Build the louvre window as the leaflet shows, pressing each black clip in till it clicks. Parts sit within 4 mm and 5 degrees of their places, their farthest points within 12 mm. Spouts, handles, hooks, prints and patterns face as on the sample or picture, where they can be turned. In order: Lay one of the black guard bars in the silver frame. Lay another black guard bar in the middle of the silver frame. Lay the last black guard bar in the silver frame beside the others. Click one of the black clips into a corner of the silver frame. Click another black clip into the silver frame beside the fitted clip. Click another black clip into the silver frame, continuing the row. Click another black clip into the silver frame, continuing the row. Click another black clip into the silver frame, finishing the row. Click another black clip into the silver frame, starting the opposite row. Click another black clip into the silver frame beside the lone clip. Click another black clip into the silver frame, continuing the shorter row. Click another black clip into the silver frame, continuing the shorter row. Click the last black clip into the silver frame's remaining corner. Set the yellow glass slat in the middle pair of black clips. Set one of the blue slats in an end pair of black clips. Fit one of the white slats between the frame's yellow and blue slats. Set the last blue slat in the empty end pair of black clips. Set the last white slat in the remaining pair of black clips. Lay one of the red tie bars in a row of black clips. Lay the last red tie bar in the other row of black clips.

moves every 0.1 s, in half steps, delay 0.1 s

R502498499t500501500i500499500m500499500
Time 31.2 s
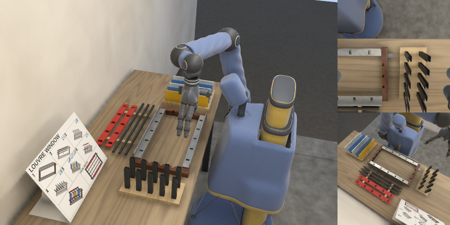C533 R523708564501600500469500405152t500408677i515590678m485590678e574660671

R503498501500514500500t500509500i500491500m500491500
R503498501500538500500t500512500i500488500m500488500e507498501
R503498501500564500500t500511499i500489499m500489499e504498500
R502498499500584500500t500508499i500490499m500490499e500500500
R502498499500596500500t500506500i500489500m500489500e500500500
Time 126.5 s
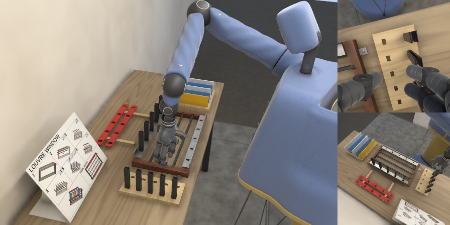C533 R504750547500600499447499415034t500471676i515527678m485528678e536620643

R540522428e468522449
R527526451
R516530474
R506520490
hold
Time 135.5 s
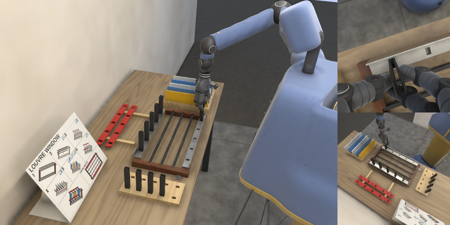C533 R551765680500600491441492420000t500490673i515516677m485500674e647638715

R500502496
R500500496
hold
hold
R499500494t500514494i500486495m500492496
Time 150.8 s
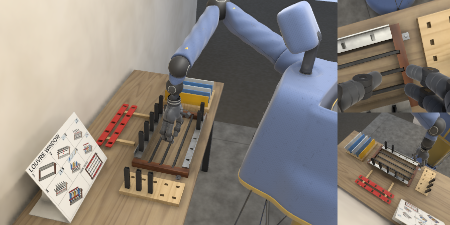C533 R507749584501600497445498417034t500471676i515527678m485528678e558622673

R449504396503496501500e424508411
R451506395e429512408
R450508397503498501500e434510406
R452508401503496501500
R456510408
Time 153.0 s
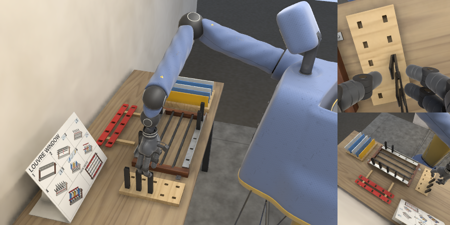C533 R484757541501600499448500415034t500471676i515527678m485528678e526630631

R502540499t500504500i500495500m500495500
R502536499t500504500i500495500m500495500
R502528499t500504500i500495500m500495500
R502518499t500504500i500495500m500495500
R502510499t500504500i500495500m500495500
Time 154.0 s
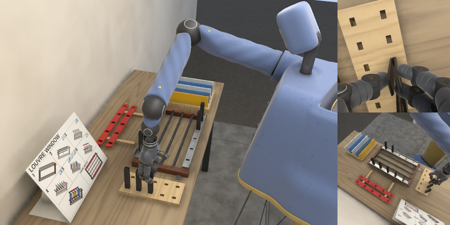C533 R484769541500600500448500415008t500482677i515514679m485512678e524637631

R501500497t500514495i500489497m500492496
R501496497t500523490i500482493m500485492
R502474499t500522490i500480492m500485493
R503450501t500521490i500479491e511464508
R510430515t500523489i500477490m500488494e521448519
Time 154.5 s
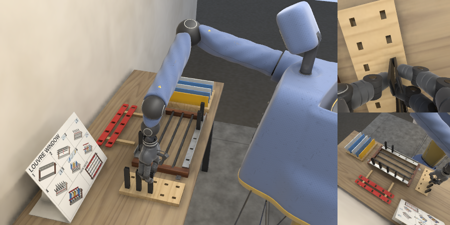C533 R484767541500600499448500415001t500486676i515514678m485505676e524636631

R521424532t500524487i500476488m500487493
R538446562t500527485i500473487m500484492
R551472586497502499500t500528484i500471486m500483492
R555490600497504499500e561492603
R556496602497504499500i500471485m500484492e566496603
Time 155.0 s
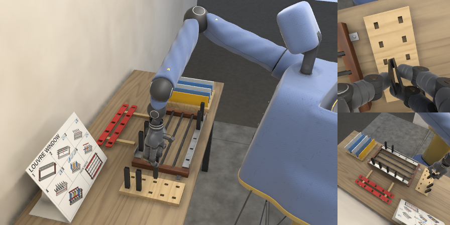C533 R491753552500600499448499415000t500487675i515514678m485504675e534626644

R559496598497504499500m500485492e570496599
R558498596e574502597
R558498596499502498500e578502593
R558498596499502498500e584502590
R556496597497502499500e593496587
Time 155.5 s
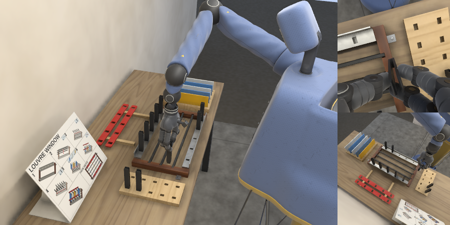C533 R506753579499600496445496417000t500487675i515514678m485504676e553625670

R556498597497504499500
R556496597
R558496596499502498500i500470484m500486493e603504575
R558496596499502498500e606504567
R556496597499504498500e611506565
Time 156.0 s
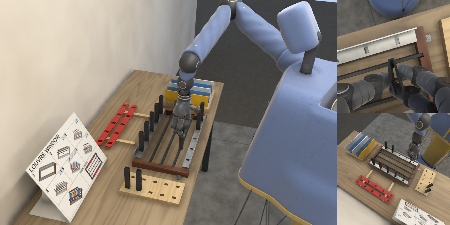C533 R522753605499600493443494418000t500487675i515514678m485504676e579625691

R556496597e616508560
R555498595499502498500e617508555
R550502585499502498500e606510545
R542506570499502498500
R527516545
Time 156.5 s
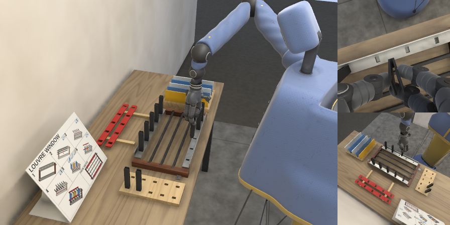C533 R536753630499600491441493419000t500487675i515514678m485504676e609626706

R514526522
R503520505i500469484m500487494
hold
R501498497
hold
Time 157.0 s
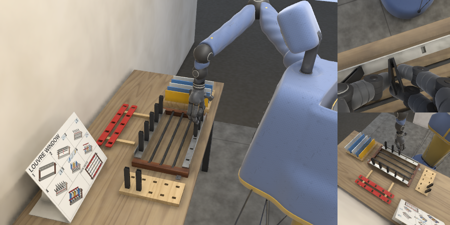C533 R540757637500600491441493420000t500487675i515514678m485504676e615630709

hold
hold
R498496496i500468483m500487494
R497496495
hold
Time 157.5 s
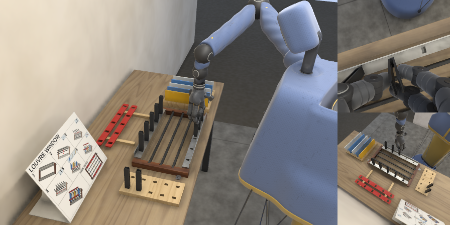C533 R540757637500600491441493420000t500487675i515514678m485504676e616630709

hold
hold
R502508495501502502500
R501518493502504504500
R501520493i500468482m500488495
R500516496
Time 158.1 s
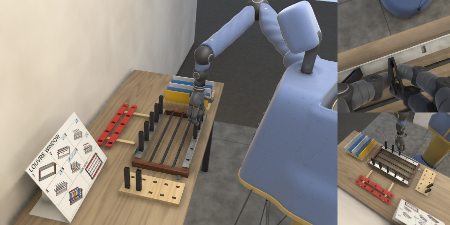C533 R540760636498600492440493421000t500487675i515514678m485504676e615632709

R501516497
R501516497e495508498
R501520497e496512500
R499522498
R501526497i500473488m500482490
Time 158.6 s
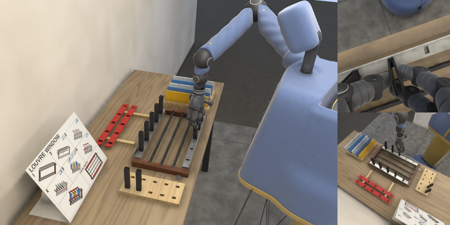C533 R540764636498600492440493421000t500487674i515514678m485505676e613634709

R501532497
R500532496
R500528496
R500516496
R500502496
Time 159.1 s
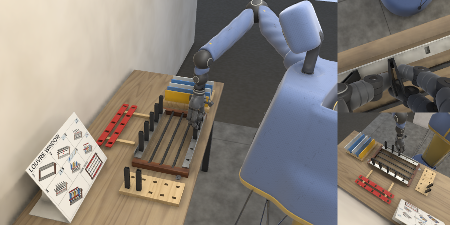C533 R540765636498600492440492421000t500487674i515514677m485503675e613635710

R500502496
R500502496
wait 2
R500502496t500515494i500486495m500492496
R500500496t500501500i500499500m500499500
Rt500499500i500501500m500501500
R500498496t500498500i500503500m500502500
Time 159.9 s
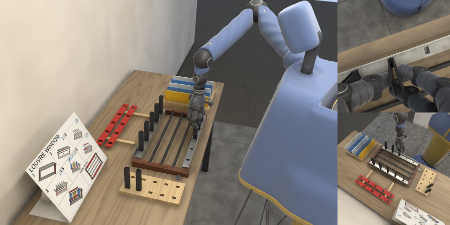C533 R540764636498600492440493421001t500486675i515514678m485504676e614635710

Rt500497499i500503499m500503499
R500492496t500491500i500508500m500514501
R502474495t500484501i500511500m500524501
R500454496t500488502m500523502e513466495
R495428491t500496501m500511501
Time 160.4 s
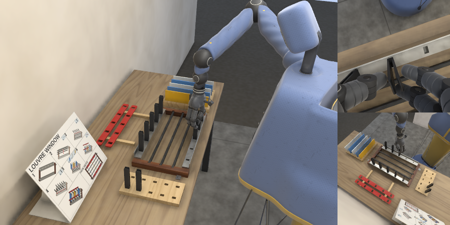C533 R540763636498600492440493421022t500475675i515523678m485517676e614634709

R487414479502500499500m500502501
R469432453m500499501
R448460428e421472464
R435484412502498499500e396482454
R433492408502496499500e391490448
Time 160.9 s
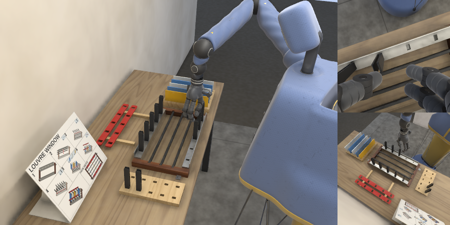C533 R534747628498600493440493421034t500471676i515528678m485528678e607622704

R437498406502496499500e395496448
R438502408502496499500e399500446
R438504408e400506441
R436506409501496502500e406508438
R436506409e411508435
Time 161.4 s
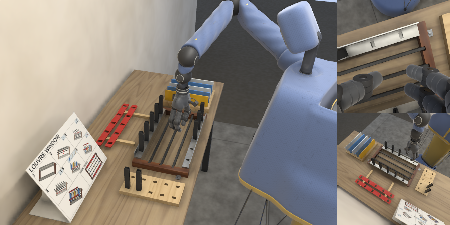C533 R518746607500600495442496419034t500471676i515528678m485528678e577620688

R436506409501496502500
R436504409
R436506409503498501500e419514424
R438504408503498501500e423510418
R438504408503496501500e428508415
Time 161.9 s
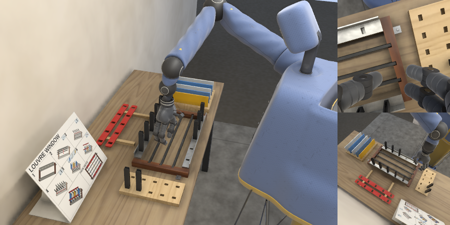C533 R499749582500600496444497417034t500471676i515528678m485528678e553622669

R439506410e435508416
R437506411503496501500
R437508411503496501500
R440510412503496501500
R446512420e453518421
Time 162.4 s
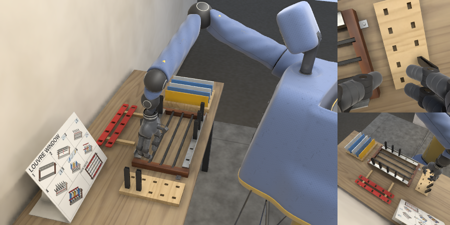C533 R482750559501600499447500415034t500471676i515528678m485528678e535624645

R451514430e462516430
R467522452
R484528472
R495520491
hold
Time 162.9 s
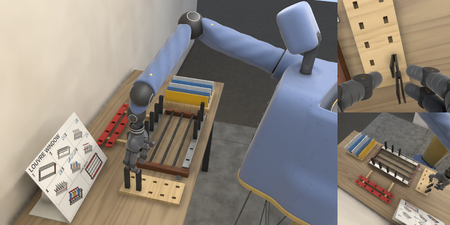C533 R471756544501600500448500415034t500471676i515528678m485528678e525628628

hold
hold
hold
hold
hold
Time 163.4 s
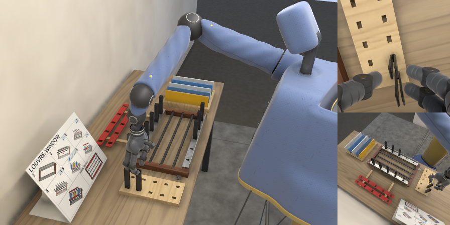C533 R471757544500600499448500415034t500471676i515528678m485528678e525629628

R503498501
hold
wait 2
R502510499500498500500t500504500i500496500m500495500
R502524499
R502538499t500504500i500496500m500495500
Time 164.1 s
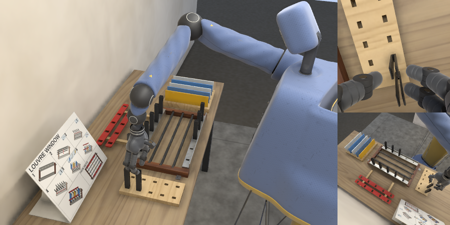C533 R471758544500600499448500415032t500472676i515527678m485527678e525630629

R500542500t500504500i500496500m500495500
R500536500t500504500i500496500m500495500
R501526497t500504500i500496500m500495500
R503516496t500504501i500496501m500495500e496510497
R502510499t500504501i500496501m500495500
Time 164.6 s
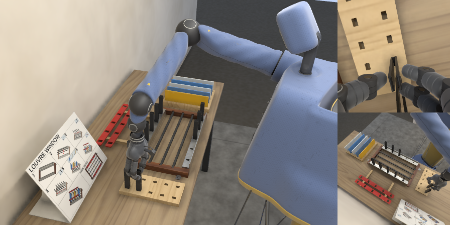C533 R471767544501600499448500414018t500479676i515521678m485519678e523637628

R502504499t500504500i500495500m500495500
Rt500506500i500494500m500495500
Rt500505500i500494500m500495500
Rt500500499i500499500m500494500
Rt500506497i500494497m500496498
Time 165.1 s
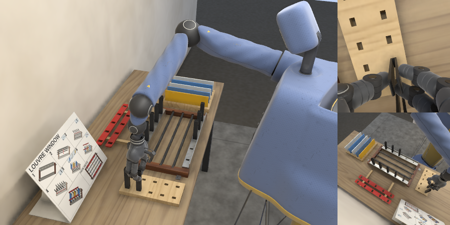C533 R471769544500600499448500414007t500484677i515515679m485512679e523637628

Rt500519491i500484493m500488494
Rt500530485i500476489m500481490
Rt500532482i500473487m500480490
R502494499i500472486
R502474499i500471486m500484492
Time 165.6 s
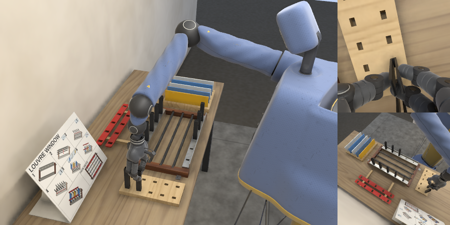C533 R471769544501600499448500414000t500488676i515515678m485505676e523637628

R504450504
R523436524
R547436548e538452557
R563452571498502501500e551460584
R573470582497504499500e558478601
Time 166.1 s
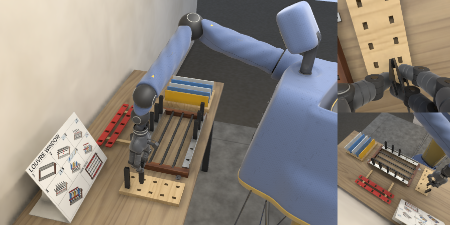C533 R476758549500600500448500414000t500488675i515515678m485505676e528629635

R577486586496504497500e561492603
R576492585496504497500e565498602
R576498583497504499500e569504600
R576500583497504499500e573502595
R576500585497504499500t500525487i500474488m500489495e577502591
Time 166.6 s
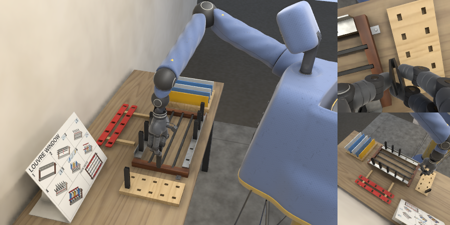C533 R495754571499600496445496416000t500488675i515515678m485505676e545625660

R575500585499504498500t500524487i500475488m500490495e580502587
R576500583499504498500t500527485i500472486m500488494e585502585
R575502581497504499500t500524487i500475488m500490495e593502581
R575500581t500525486i500473487m500488494
R576500583499502498500
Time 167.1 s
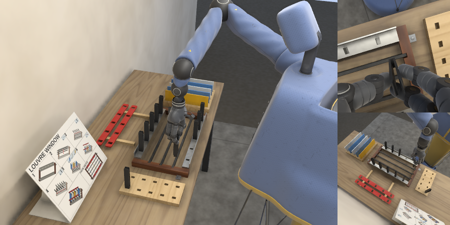C533 R515755593499600494442494418000t500488675i515515678m485505676e567625683

R575500581499504498500
R569502575499504498500t500527485i500472486e601508563
R550508555499502498500e576508544
R527512531t500528484i500471485m500486493e541512524
R510508511e517510512
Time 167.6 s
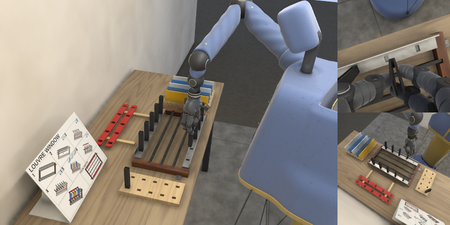C533 R533756613499600492440492420000t500488675i515515678m485505676e592627699

R502502499
hold
hold
R501508497
R500520496502498499500
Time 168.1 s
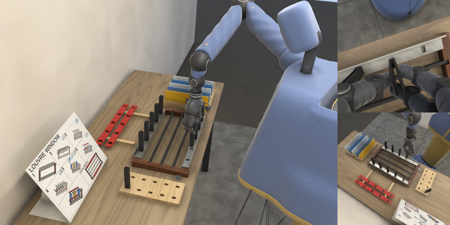C533 R534757615499600492440493420000t500488675i515515678m485505676e594628700

R500522496i500470485m500487494
R500518496
R501514497
R501516497
R501520497
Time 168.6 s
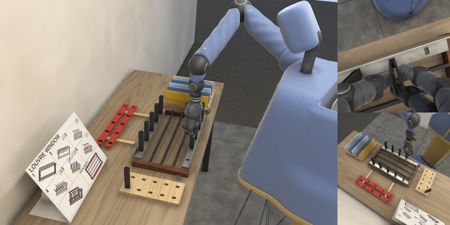C533 R534762614500600492441494419000t500488675i515515678m485505676e592632700

R501524497
R501526497t500529483i500472487m500481489e497518504
R502534499
R501534497
R500530496
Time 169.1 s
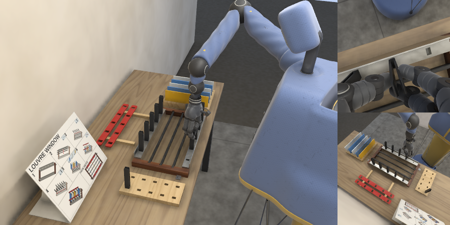C533 R534765615499600492441493419000t500489674i515515677m485504675e591634701

R500516496
R500504496
R502502495
R502502495
hold
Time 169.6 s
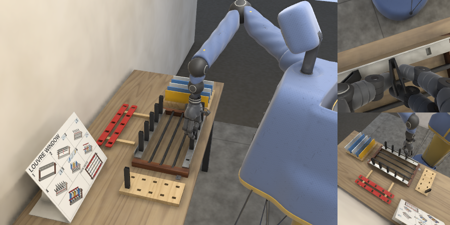C533 R534765615500600492441493419000t500489674i515515678m485504675e591634701

hold
R500502496t500515493i500485495m500491496
R500500496t500501500i500499500m500499500
Rt500499500i500501500m500501500
R500500496t500498500i500503500m500502500
R501498497t500497499i500503499m500504499
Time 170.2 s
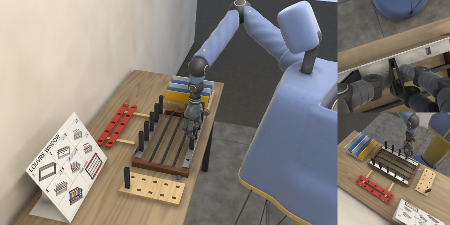C533 R534765615500600492441494419002t500486675i515517678m485505675e591634701

R503492496t500492500i500508500m500514501
R503476496t500484501i500511500m500523502
R500454496t500489501i500507500m500523502e516468501
R495428491t500494501m500511502e517450494
R485414483m500502501e512442487
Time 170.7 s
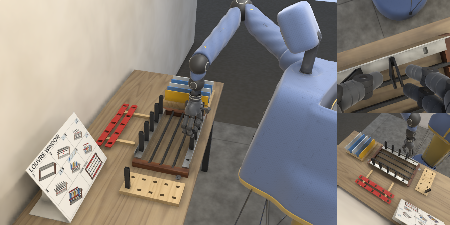C533 R534758614500600492441494420033t500472676i515527678m485528677e592630700

R460432462e475456472
R436460440e434474455
R421484428502498499500e410488442
R417494425502496499500e408494437
R419500424503496501500
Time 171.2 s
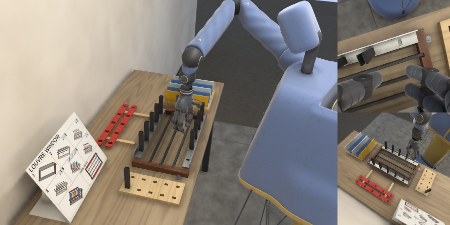C533 R522746604500600493441494419033t500471676i515527678m485528678e581619690

R424502424503498501500
R424504424503498501500
R422504425503496501500e422506430
R420506426e425508428
R420506426501498502500e430512428
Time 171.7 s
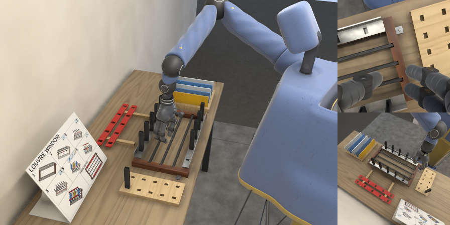C533 R501747586501600495444497417033t500471676i515527678m485528678e557620672

R422506425501498502500e433514426
R422506425502496504500e435516421
R420506426504496503500e438514417
R420506426e441516414
R423508427503496501500e446512411
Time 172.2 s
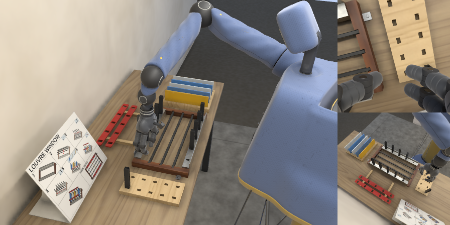C533 R478750565501600498446499416033t500471676i515527678m485528678e539622650

R426510430504496503500
R431512434
R442516442
R460524462
R479528481
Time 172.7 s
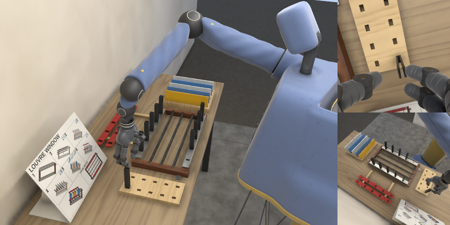C533 R460754549501600499448500415033t500471676i515527678m485528678e526627628

R493518495
hold
R504498498
R504498498
R502500499t500503500i500497500m500497500
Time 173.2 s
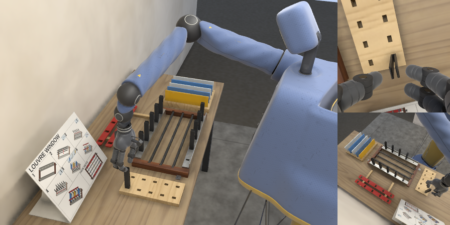C533 R458757548500600499448500415033t500471676i515527678m485528678e524630625

R502510499t500504500i500496500m500496500e497506499
R502522499i500496500m500496500e495516498
R503534496t500504500i500496500m500496500e493526499
R502542499t500504500i500496500m500496500e492530497
R502536499i500496500m500496500
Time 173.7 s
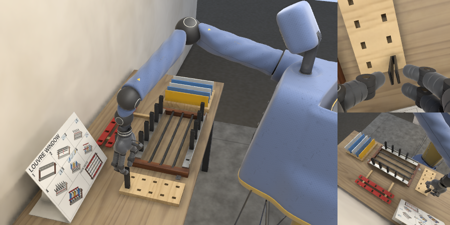C533 R458762548500600499448500415025t500476676i515523678m485523678e523633624

R502528499t500504500i500496500m500496500
R503518496i500496500m500496500
R502510499t500504500i500496500m500496500
R502502499t500504500i500496500m500496500
Ri500496500m500496500
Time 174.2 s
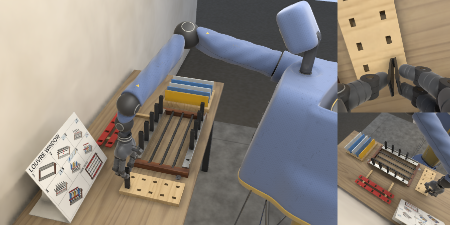C533 R458769548500600499448500415012t500482676i515516678m485517678e521637624

Rt500501500i500499500m500496500
Rt500498500i500501500m500496500
Rm500495500
Rt500499500m500495500
Rm500495500
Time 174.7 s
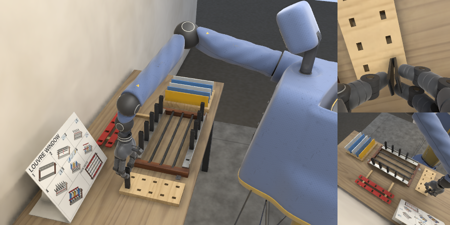C533 R458769548500600499448499415009t500481676i515516678m485511678e521637624

Rt500506498i500495498m500496498
R502494499t500518492i500485494m500488494
R502474499t500501500i500499500m500499500
R505452502t500508497i500492497m500494498
R529434517t500520490i500482492m500486493
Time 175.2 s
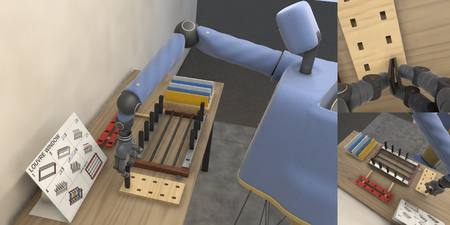C533 R458766548500600499448499415003t500484676i515515678m485505677e522636624

R556432535t500529484i500475488m500479489e535450556
R578444552497502499500t500527485m500482490e547456579
R590460558496504500500i500474487m500483491e552474595
R597476563495504498500i500473487m500486493e557486599
R597482563496504497500m500487493e558492596
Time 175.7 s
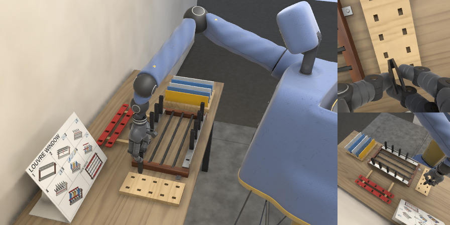C533 R475753558499600498447497416000t500488674i515515677m485499674e532626640

R597488563496504497500e560496593
R598490560497504499500e565492588
R598492560497504499500
R598492560498504496500
R596494561496504497500e576500583
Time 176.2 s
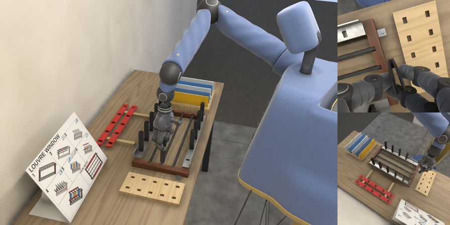C533 R500750575498600495444495418000t500488674i515515677m485499674e549622664

R593496560496504497500i500472487m500487494
R583500554496504497500
R572506544499504498500
R561514536e550512546
R554520531t500526486i500471486e542516539
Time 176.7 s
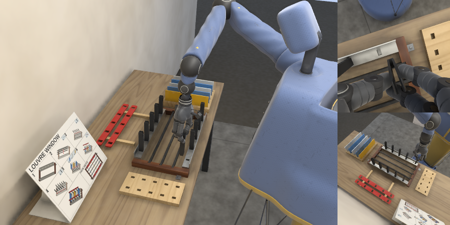C533 R522750589499600492441493420000t500488674i515515678m485499675e568623683

R537528519e526522529
R518532509499500498500e511526517
R505524502
hold
hold
